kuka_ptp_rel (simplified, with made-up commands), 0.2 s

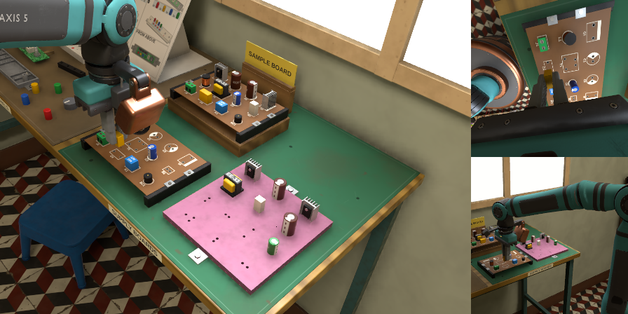R joints -22 -6 116 0 71 109, 537 193 59, 0 0 -100, 100 5 0, 12. Camera 219 -410 561, 56 53 -63, 73 -68 7

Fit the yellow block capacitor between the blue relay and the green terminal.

PTP_REL {A1 -0.13, A2 0.28, A3 0.65, A4 0.00, A5 -0.95, A6 0.14}
GRIP(0.0)
